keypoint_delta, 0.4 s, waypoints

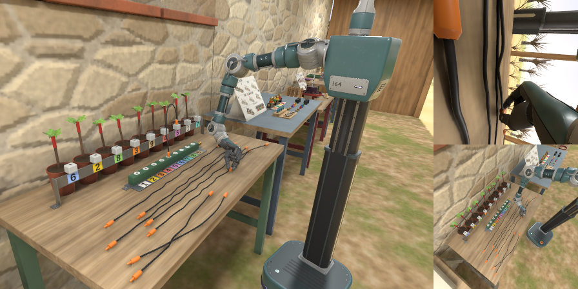R 97 540 1088, -14 60 -79, 98 -4 -21, 0, tips 13 36 125, 16 57 126, 7 44 66, -10 40 58, -21 40 53. Base. Camera 558, 2 37 93, 100 -6 0

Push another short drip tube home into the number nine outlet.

R476444501524531524525531529t503509498i501492498m500501498r500502499l500501499 B500500500
